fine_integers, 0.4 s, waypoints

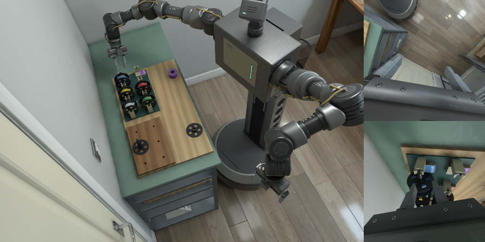R 482 -649 131, 27 42 -87, -96 13 -23, 41. L 439 490 364, 0 0 -100, 0 100 0, 110. Base. Camera 834 691 1500, -24 -48 -84, -79 60 -12
48152,-64906,13071,-17858,19335,1781,4067,43888,49047,36442,-3,-31407,8,11000,0,0,0

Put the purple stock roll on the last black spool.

43413,-61867,13497,-21542,15774,361,4367,43826,49015,36492,-3,-31416,7,11000,1,-1,-1
